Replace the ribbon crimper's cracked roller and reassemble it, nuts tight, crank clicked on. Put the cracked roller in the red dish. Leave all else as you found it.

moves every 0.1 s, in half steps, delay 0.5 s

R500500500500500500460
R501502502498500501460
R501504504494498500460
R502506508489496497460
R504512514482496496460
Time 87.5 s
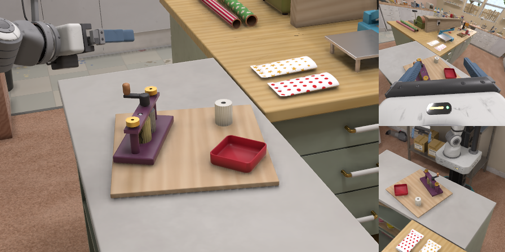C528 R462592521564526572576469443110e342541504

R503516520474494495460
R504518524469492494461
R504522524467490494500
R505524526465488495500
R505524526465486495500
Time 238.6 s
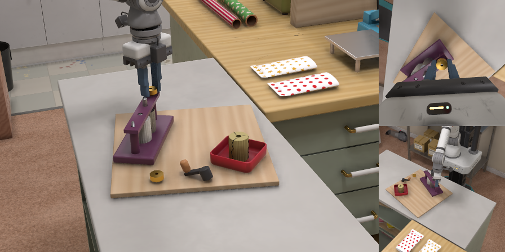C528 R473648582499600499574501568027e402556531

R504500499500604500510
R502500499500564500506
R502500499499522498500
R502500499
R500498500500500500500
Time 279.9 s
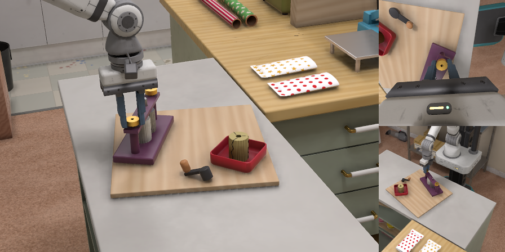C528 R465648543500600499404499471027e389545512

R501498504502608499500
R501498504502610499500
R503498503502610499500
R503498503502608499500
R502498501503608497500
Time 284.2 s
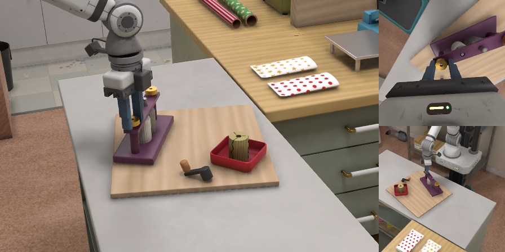C528 R466648544500600500547500588033e389545512

R500500500500390500500
R500500500499390498500
R500500500498390499500
R498498501498390499500
R500498500498390501500
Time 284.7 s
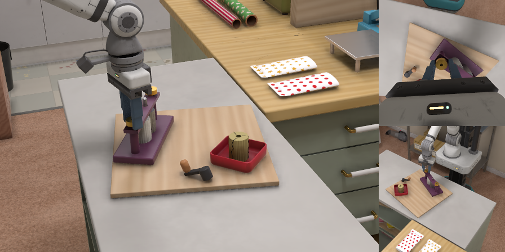C528 R466648544500600500439500579033e389545512

R500500500498390501500
R500500500500390500500
R500500500500390500500
R499498498500390500500
R500500500498390501500
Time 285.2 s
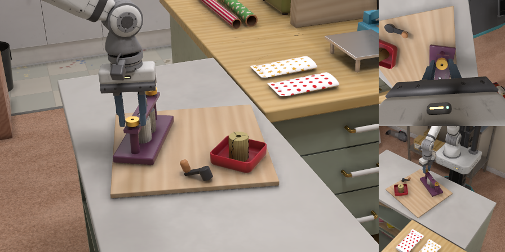C528 R465648544500600500401500488033e389545512

R500500500498392499500
R500500500499398498500
R500500500500436500500
R500500500500478500500
hold
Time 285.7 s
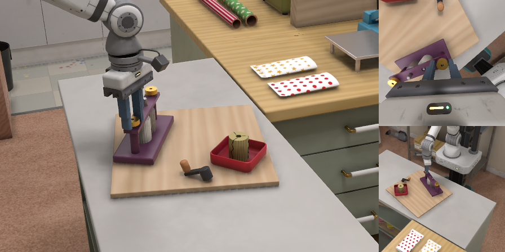C528 R465648544500600500460500408033e389545512

R500498500500500500497
hold
R500500500
R498500501500500500497
hold
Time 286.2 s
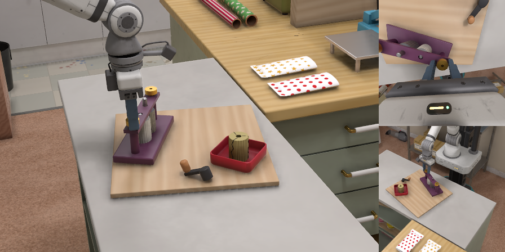C528 R466648544500600500518500402033e389545512

hold
R499500502500508500500
R499500502502546499500
R499500502502588499500
R499500502502608501500
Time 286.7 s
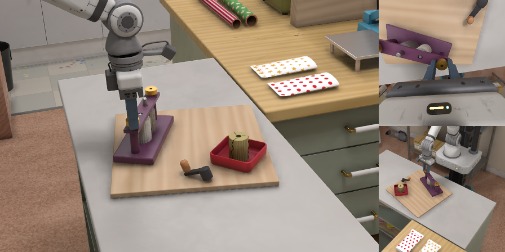C528 R466648544500600500518500402029e389545512

R499500502502612501500
R499500502502612499500
R499500502502610499500
R499500504502610501500
R501500502502612501500
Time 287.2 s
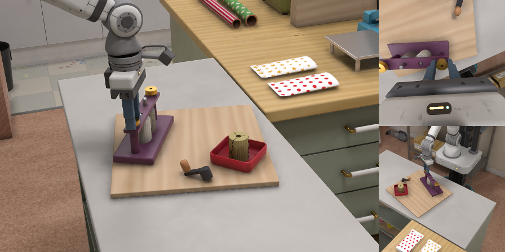C528 R466648544500600500475500403029e389545512

R501500502502612499500
R500500500502612499497
R500500500502610499500
R500500500500610500500
R500500500500610500500
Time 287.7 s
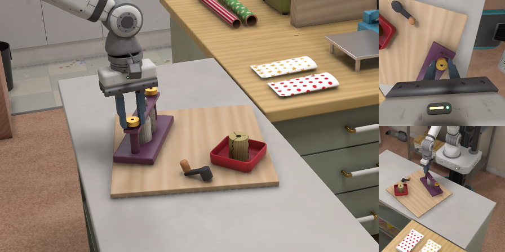C528 R465648544500600500407500462029e389545512

R500500500502610499500
R498500501502610499500
R498500501502610501500
R499500502502610501500
R499500502502610499500
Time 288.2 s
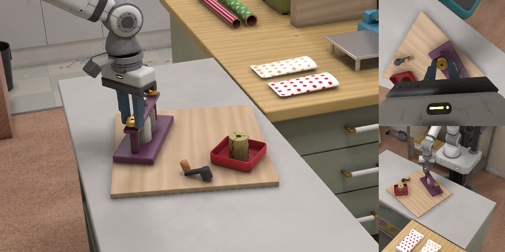C528 R466648544500600500421500561027e389545512

R499500502502610499500
R499500502502610499500
R499500502502610501500
R499500504502610499500
R499500504502610499500
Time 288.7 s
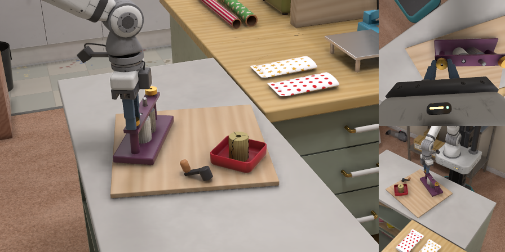C528 R466648544500600499523501597027e389545512

R499500504504610499500
R501500504504610499500
R501500504502610499500
R500500500502610499500
R499500498502604499504
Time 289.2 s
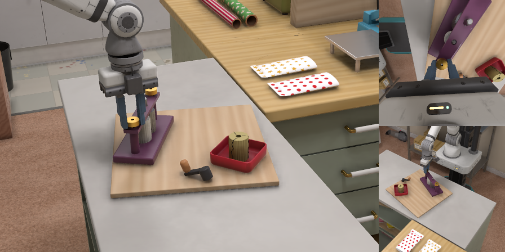C528 R465648544500600499595500530027e389545512

R498500501500566500500
R501500502500524500500
hold
hold
hold
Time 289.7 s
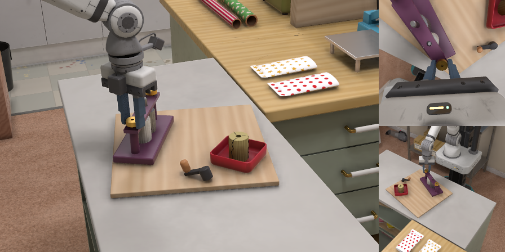C528 R466648544500600500581500441029e389545512

R500500500500462500500
R499500498500424500500
R499500498498412501500
R500498500498412501500
R501498502500410500500
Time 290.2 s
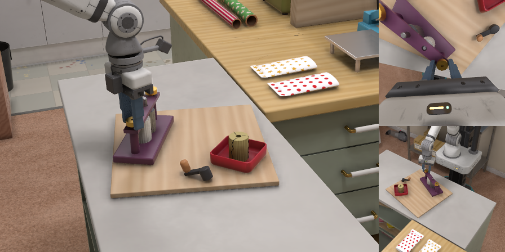C528 R466648544500600500560500420033e389545512

R500500500500410500500
R498500499499410498500
R498500501500412500500
R500500500498412501500
R502500499498416501500
